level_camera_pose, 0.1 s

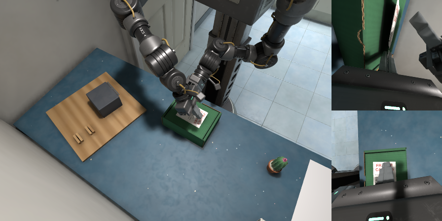R 101 728 398, 49 84 -22, -42 0 -91, 0. L 47 761 478, -54 45 -71, -28 -89 -36, 0. Base. Camera 857, -4 86 50, 100 4 0
R525682349549584478458500409000 L512690369446545429472411464000 B500500500

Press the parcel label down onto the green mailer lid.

R527683349549584479461500408002 L512690370446545429472411464004
